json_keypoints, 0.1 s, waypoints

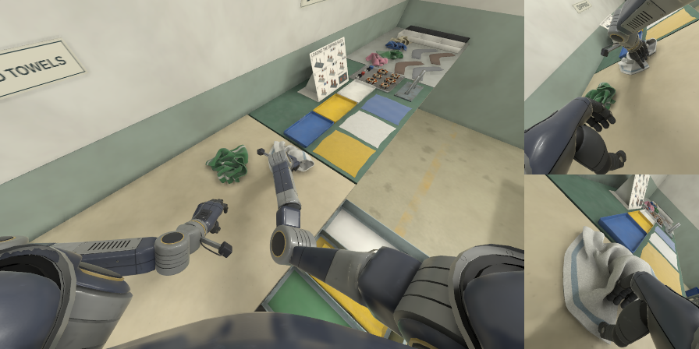R 619 -112 819, 0 0 -100, 84 -54 0, 37, tips 15 21 124, 21 73 125, 4 73 125, -12 73 122, -28 75 109. L 330 143 931, 18 -4 -98, -96 22 -18, 47, tips 15 -16 124, 21 -78 126, 4 -78 125, -12 -78 121, -28 -80 109. Base. Head 0 54. Camera 106 2 1513, 58 0 -81, 0 -100 0
{"right": {"points": [618.9, -111.8, 939.1, 595.5, -96.1, 819.1, 643.3, -127.0, 819.2], "thumb": [15.0, 20.9, 124.3], "index": [20.6, 72.6, 125.3], "middle": [4.2, 73.1, 124.9], "ring": [-12.4, 73.3, 121.6], "little": [-27.7, 75.2, 109.0]}, "left": {"points": [308.5, 148.5, 1048.5, 297.5, 150.8, 924.4, 362.0, 136.2, 936.6], "thumb": [14.8, -15.8, 124.2], "index": [20.8, -78.2, 125.7], "middle": [3.8, -78.0, 125.2], "ring": [-12.2, -78.4, 121.3], "little": [-27.7, -79.9, 109.0]}, "base": [0.0, 0.0, 0.000], "head": [0.000, 0.950]}

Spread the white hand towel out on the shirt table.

{"right": {"points": [619.0, -111.4, 935.1, 595.3, -96.3, 815.0, 643.4, -127.0, 815.2], "thumb": [15.1, 21.2, 124.5], "index": [20.7, 72.4, 125.3], "middle": [4.2, 73.0, 124.9], "ring": [-12.4, 73.2, 121.5], "little": [-27.7, 75.1, 109.0]}, "left": {"points": [309.5, 147.9, 1048.7, 296.9, 150.5, 924.6, 362.6, 135.8, 936.5], "thumb": [15.2, -15.0, 124.3], "index": [20.5, -78.1, 124.6], "little": [-27.0, -80.4, 109.0]}, "head": [0.017, 0.949]}
